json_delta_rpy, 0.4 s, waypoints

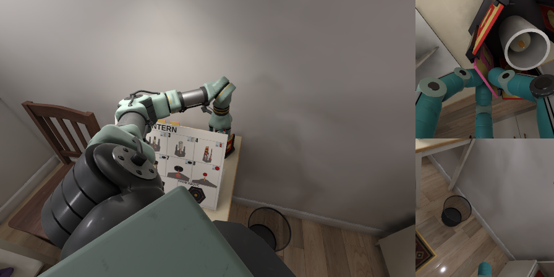R 380 -261 417, 34 78 -52, 92 -39 2, 142, tips 0 -82 147, 71 41 147, -71 41 147. L 448 468 118, -1 -2 -100, 78 62 -2, 5, tips 0 13 145, 8 -5 146, -7 -5 146. Base. Head 52 47. Camera 73 63 715, 41 54 -73, 79 -61 0

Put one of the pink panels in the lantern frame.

{"right": {"position": {"x": -0.8, "y": 0.1, "z": 0.3}, "rotation": {"roll": 0.0, "pitch": -0.1, "yaw": 0.0}}, "left": {"position": {"x": -15.7, "y": 38.6, "z": 70.1}, "grip": 0.23, "thumb": {"thumb_x": 0.0, "thumb_y": 11.0, "thumb_z": 0.9}, "index": {"index_x": 13.3, "index_y": -7.2, "index_z": 0.8}, "middle": {"middle_x": -13.9, "middle_y": -6.9, "middle_z": 0.8}}}
